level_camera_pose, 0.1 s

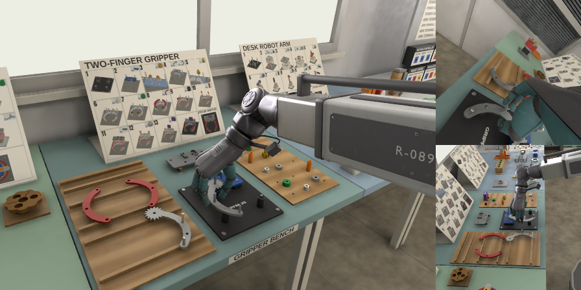R 11 463 605, 0 100 4, -91 2 -41, 26, tips 15 27 122, 24 68 122, 7 68 123, -8 28 70, -18 31 62. Base. Camera 510, 2 48 88, 100 -5 0
R503616401500600504409502459026t500500500i500500500m500500500r500500500l500500500 B500500500

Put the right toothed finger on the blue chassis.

R502613402501600504404502473027r500502505l500500505
